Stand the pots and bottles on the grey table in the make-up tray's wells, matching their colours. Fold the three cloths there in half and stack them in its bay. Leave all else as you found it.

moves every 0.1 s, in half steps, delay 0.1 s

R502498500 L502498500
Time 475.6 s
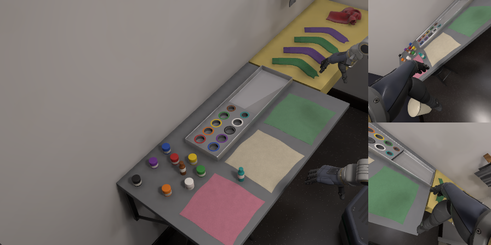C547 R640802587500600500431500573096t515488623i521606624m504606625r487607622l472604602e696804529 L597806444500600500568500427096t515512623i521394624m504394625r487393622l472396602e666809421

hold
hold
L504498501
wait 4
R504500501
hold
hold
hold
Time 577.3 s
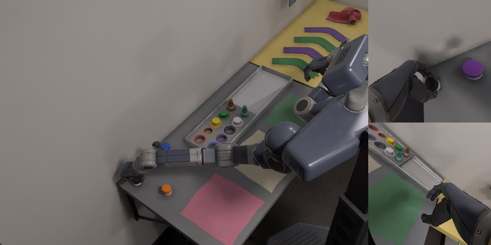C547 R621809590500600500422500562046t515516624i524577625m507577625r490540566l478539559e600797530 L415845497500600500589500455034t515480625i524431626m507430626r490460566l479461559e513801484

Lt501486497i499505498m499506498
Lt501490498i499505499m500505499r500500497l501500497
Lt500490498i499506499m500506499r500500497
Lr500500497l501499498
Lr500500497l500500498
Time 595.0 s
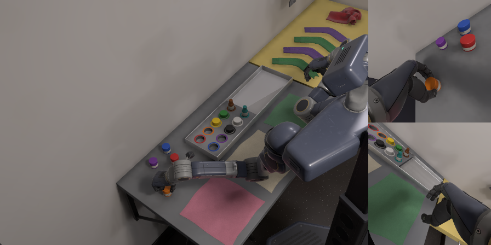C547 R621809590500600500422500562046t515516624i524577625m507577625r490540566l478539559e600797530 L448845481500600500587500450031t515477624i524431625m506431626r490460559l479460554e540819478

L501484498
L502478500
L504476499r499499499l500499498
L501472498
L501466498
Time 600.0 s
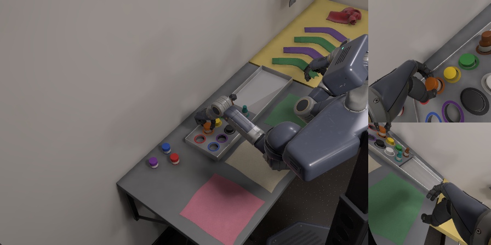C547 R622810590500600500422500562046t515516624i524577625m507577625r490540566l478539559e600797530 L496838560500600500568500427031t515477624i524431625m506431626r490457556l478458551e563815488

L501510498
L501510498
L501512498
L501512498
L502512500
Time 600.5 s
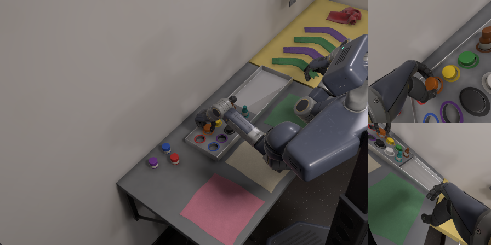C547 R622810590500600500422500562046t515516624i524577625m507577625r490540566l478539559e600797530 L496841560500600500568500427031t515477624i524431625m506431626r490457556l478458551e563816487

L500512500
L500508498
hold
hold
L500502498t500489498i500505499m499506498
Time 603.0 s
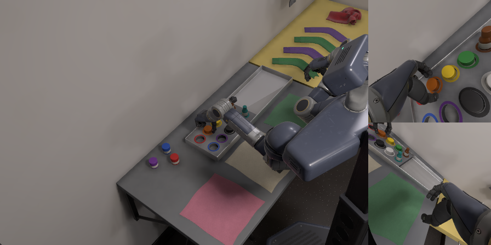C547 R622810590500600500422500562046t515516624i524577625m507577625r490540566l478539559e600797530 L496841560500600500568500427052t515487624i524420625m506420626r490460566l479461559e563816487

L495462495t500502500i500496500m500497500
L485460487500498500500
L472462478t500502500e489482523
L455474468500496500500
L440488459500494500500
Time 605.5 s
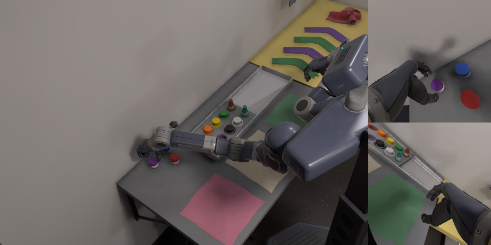C547 R621809590500600500422500562046t515516624i524577625m507577625r490540566l478539559e600797530 L432837519501600499582499442057t515489624i524417625m506417626r490460566l479461560e526804491

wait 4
L502496500
hold
hold
hold
L502502500
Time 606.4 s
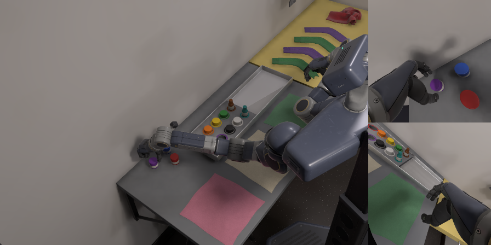C547 R621809590500600500422500562046t515516624i524577625m507577625r490540566l478539559e600797530 L433837519500600499582499442057t515489624i524417625m506417626r490460566l479461560e526804491

L502508500e503498503
L500516500e502500501
L500522500502500501500e501504498
L500526498
L500524500
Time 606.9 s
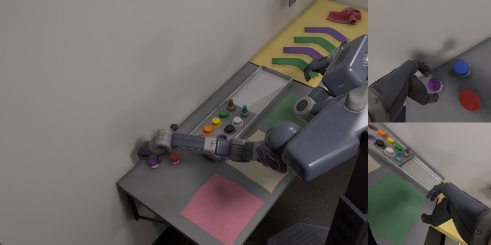C547 R621809590500600500422500562046t515516624i524577625m507577625r490540566l478539559e600797530 L432842519500600500582500442057t515489624i524417625m506417626r490460566l479461560e527804491

L500516500
L502510500
hold
hold
Lt500495500i500504500m500504500
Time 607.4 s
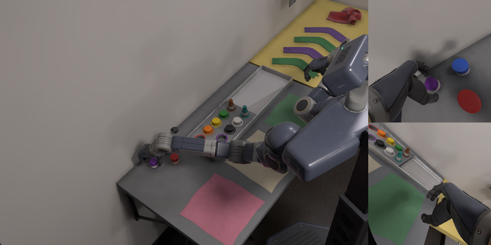C547 R621809590500600500422500562046t515516624i524577625m507577625r490540566l478539559e600797530 L432845519500600500582500442057t515489624i524417625m506417626r490460566l479461560e527806490

Li500505500m500505500
Lt500495500i500505500m500505500
Lt500496500i500505500m500506500
Lt500496500i500505500m500506500
Lt500496500i500505500m500506500
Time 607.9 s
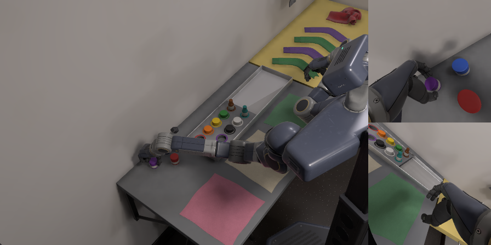C547 R621809590500600500422500562046t515516624i524577625m507577625r490540566l478539559e600797530 L432845519500600500582500442045t515483625i524423625m506424626r490460566l479461560e527806490

Lt500496500i500505500m500506500
Lt500496500i500505500m500506500
Lt500496500i500505500m500506500
Lt500500499i500505500m500501500
Li500505500m500500499
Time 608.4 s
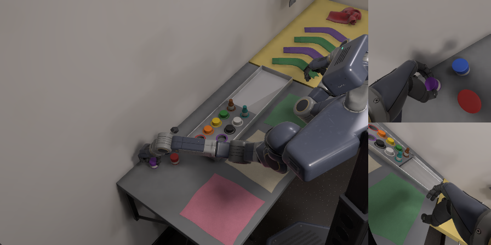C547 R621809590500600500422500562046t515516624i524577625m507577625r490540566l478539559e600797530 L432845519500600500582500442034t515480625i524431625m506431626r490460566l479461560e527806490

Lt500497500i500501500m500503499
Lt500490499i499502499m500506498r500500499l500500499
Lt501485498i499503499m500507498r500500497l501500497
Lt501485497i499505499m500507498
Lr500500497l501499497
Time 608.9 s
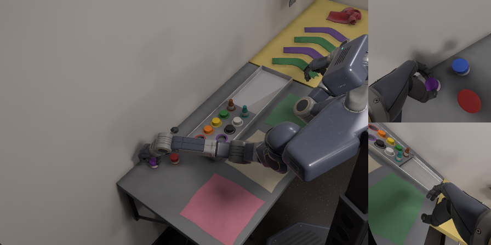C547 R621809590500600500422500562046t515516624i524577625m507577625r490540566l478539559e600797530 L432845519500600500582500442032t515479624i524432625m506432625r490460564l479461558e527806490

Lr500500497l501499497
Li499506498m500508497r500500497
Lt500486497r500500497l500500498
Lm500509497r500500497l500500498
L500492498t500485497l500500498
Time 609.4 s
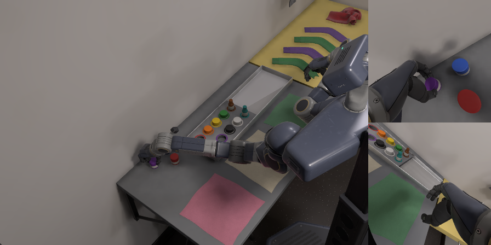C547 R621809590500600500422500562046t515516624i524577625m507577625r490540566l478539559e600797530 L432845519500600500582500442031t515478624i524432625m506432625r490460560l479460554e527806490

L501484498i499506499r500499498l500499498
L502478500
L502474500
L502468500r499499499l500499499
L501464498
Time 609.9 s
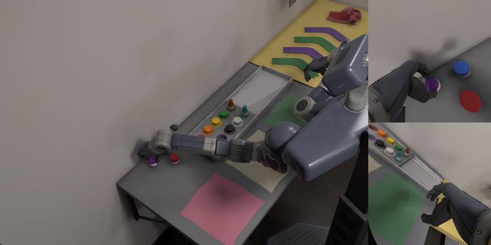C547 R621809590500600500422500562046t515516624i524577625m507577625r490540566l478539559e600797530 L432840519500600500582500442031t515478624i524432625m506432625r491459558l479459552e527805491

L504458499500502500500
L506450501r500499499
L522450507500504500500
L542456512500504500500
L561474520500506500500
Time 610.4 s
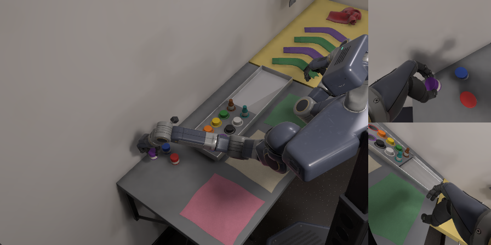C547 R621809590500600500422500562046t515516624i524577625m507577625r490540566l478539559e600797530 L435829520500600501580501441031t515478624i524432625m506432625r490458556l478458551e526802493

L576490525500506500500e553520507
L585498528500506500500e563524503
L590500531498508499500e563526497
L594502532498508499500e564528491
L596502532500508500500e564528484
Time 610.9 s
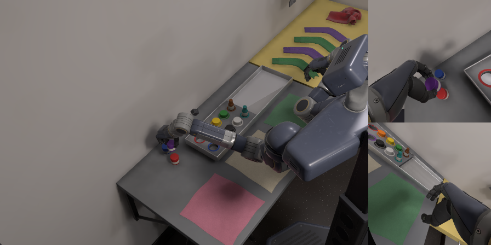C547 R622810590500600500422500562046t515516624i524577625m507577625r490540566l478539559e600797530 L457827528499600500577500436031t515478624i524432625m506432625r490458556l478458551e541808494

L599500533500508500500
L597500534500508498500
L594500532500508498500
L592500531500506498500
L585500528500506498500
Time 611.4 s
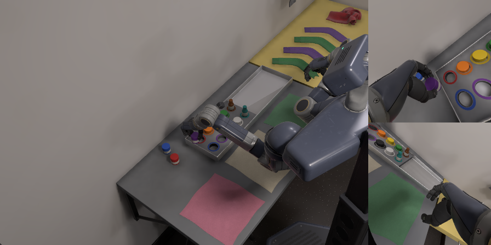C547 R622809590500600500422500562046t515516624i524577625m507577625r490540566l478539559e600797530 L484827537499600500572501430031t515478624i524432625m506432625r490458556l478458551e557815487

L580502525500506500500
L574502525500506500500e533508482
L565500521e530504488
L556504519500502498500
L547510515
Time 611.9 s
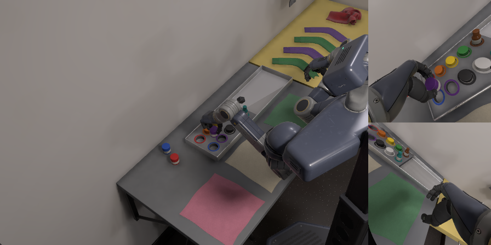C547 R622810590500600500422500562046t515516624i524577625m507577625r490540566l478539559e600797530 L504828545499600500569500427031t515478624i524432625m506432625r490458556l478458551e567819481

L533518510
L522524505
L511526501
L504524499
L501518498
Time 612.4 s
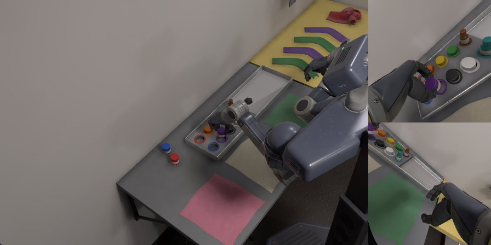C547 R622809590500600500422500562046t515516624i524577625m507577625r490540566l478539559e600797530 L511834547500600500568500427031t515478624i524432625m506432625r490458556l478458551e570821475

L500514498
L500508498
hold
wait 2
L502500500
L502502500
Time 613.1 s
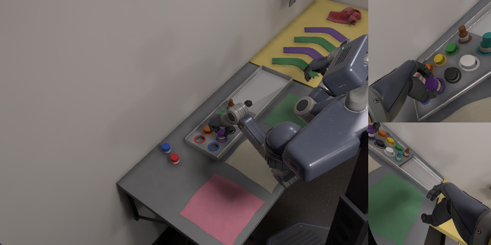C547 R622810590500600500422500562046t515516624i524577625m507577625r490540566l478539559e600797530 L511837547500600500568500427031t515478624i524432625m506432625r490458556l478458551e569822473

L502502500
L502504500
L501506498
L500508498
L500508498
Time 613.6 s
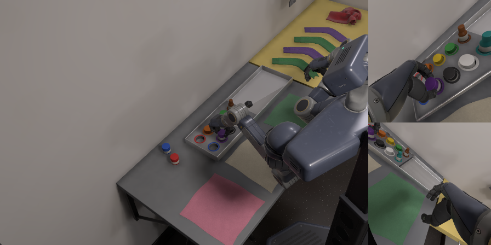C547 R622810590500600500422500562046t515516624i524577625m507577625r490540566l478539559e600797530 L511838547500600500568500427031t515478624i524432625m506432625r490458556l478458551e569823472

L500510498
L501512498
L501512498
L501512498
L500512498
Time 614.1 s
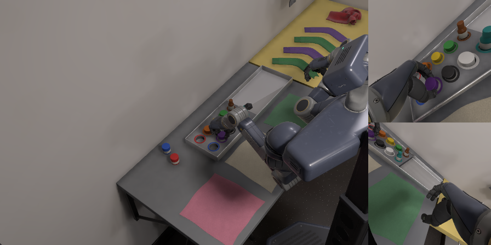C547 R622810590500600500422500562046t515516624i524577625m507577625r490540566l478539559e600797530 L511842547500600500568500427031t515478624i524432625m506432625r490458556l478458551e569823471

L500510498
L500508498
hold
hold
Lt500489498i500504499m500507498r500499500
Lt500496500i500501500m500502500
